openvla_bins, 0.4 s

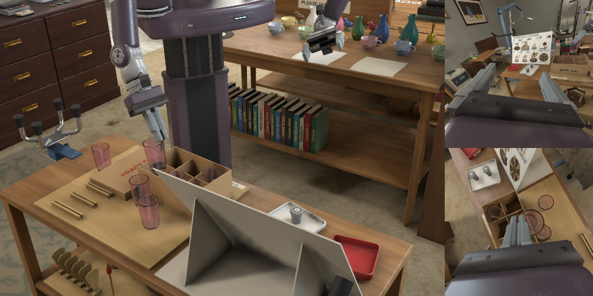R -157 -30 1263, 39 92 2, -81 35 -46, 5. L 301 -293 1495, -21 55 -81, -88 25 40, 94. Base. Camera 796, -5 -87 -49

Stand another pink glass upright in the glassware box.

122 119 170 132 126 140 5 128 128 128 128 128 128 255 128 128 128
